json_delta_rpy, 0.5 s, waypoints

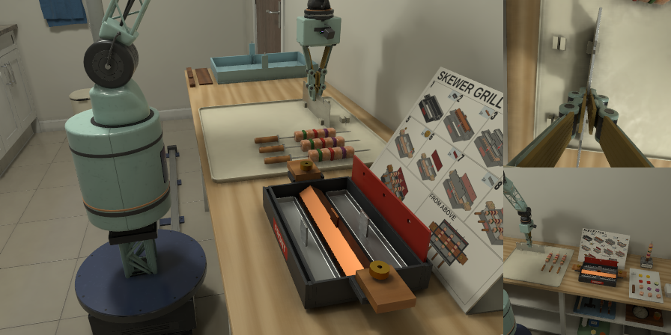R 658 -52 79, 0 0 -100, -100 3 0, 3. Base. Camera 189 -1305 482, 17 88 -45, 98 -21 -3

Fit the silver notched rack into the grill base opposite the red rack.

{"arm": {"position": {"x": -8.2, "y": -19.3, "z": 48.4}, "rotation": {"roll": 0.0, "pitch": -0.1, "yaw": 0.0}, "grip": 0.00}, "base": {"forward": 0.0, "left": -0.1, "turn_left": 0.0}}
